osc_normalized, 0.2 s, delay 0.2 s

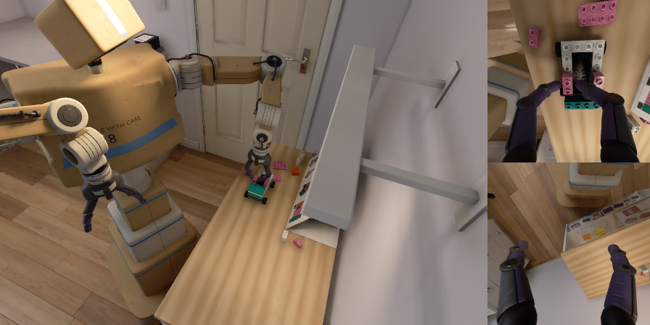R 283 -122 1043, 0 0 -100, 0 100 0, 126, tips 0 -74 146, 0 74 147. L 295 394 858, -2 -1 -100, 90 44 -3, 23, tips 0 19 146, 0 -20 147. Base. Camera 811 -146 1660, -53 48 -70, 63 77 5

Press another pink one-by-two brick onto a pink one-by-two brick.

[0.000, 0.000, 0.000, 0.000, 0.000, 0.000, -1.00, 0.000, 0.000, 0.000, 0.000, 0.000, 0.000, -0.004, -0.001, 0.046, 0.000, 0.000, 0.000, 0.57, 0.000, 0.000, 0.000, 0.000, 0.000, 0.000, 0.000, 0.000, 0.000]
